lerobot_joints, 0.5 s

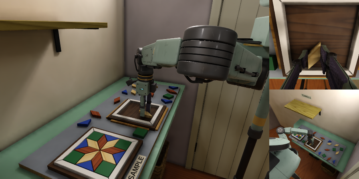R joints -71 105 92 131 79 78 -59, 586 35 798, 0 0 -100, 1 -100 0, 30. Torso joints 597. Base. Camera 371 670 1164, 36 -86 -37, -92 -39 2
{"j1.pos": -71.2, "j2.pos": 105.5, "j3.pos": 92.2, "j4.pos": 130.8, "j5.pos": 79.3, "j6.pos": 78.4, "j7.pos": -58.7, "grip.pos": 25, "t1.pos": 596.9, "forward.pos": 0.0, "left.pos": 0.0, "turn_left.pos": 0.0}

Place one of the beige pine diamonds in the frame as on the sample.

{"j1.pos": -71.2, "j2.pos": 105.5, "j3.pos": 92.3, "j4.pos": 130.9, "j5.pos": 79.5, "j6.pos": 78.3, "j7.pos": -58.8, "grip.pos": 38, "t1.pos": 596.7, "forward.pos": 0.0, "left.pos": 0.0, "turn_left.pos": 0.0}
